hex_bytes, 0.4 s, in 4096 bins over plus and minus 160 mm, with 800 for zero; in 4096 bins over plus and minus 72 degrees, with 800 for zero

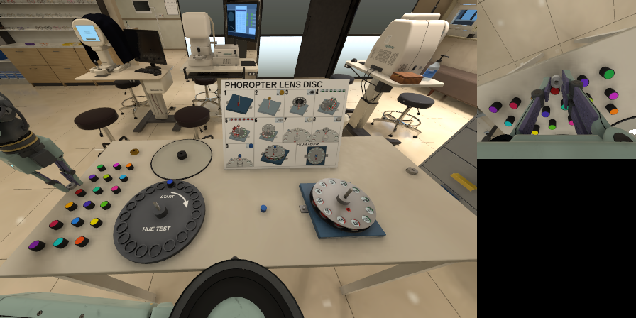R -522 389 301, 0 100 0, 32 0 95, 19. Base. Camera 434, 0 69 72, 100 0 0

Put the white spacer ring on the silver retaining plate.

3F9970680800800800EAB800800800
